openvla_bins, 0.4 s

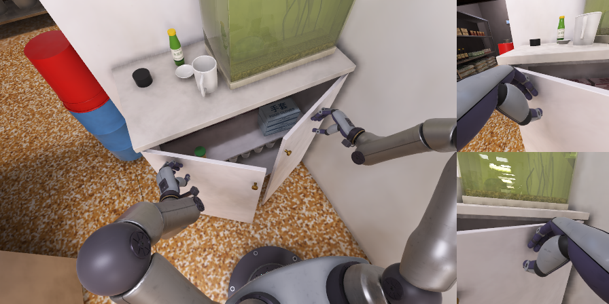R 355 -114 919, -57 6 82, 1 -100 8, 30, tips 17 28 137, 25 74 138, 5 75 138, -14 75 134. L -169 73 834, 28 -10 96, 68 72 -12, 29, tips 16 -28 137, 25 -74 138, 5 -74 138, -14 -76 134. Camera 1623, -4 -48 -88

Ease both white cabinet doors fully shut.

105 112 141 131 124 140 72 128 128 128 128 128 128 128 128 128 128 128 128 144 106 144 138 126 111 73 128 128 128 128 128 128 128 128 128 128 128 128
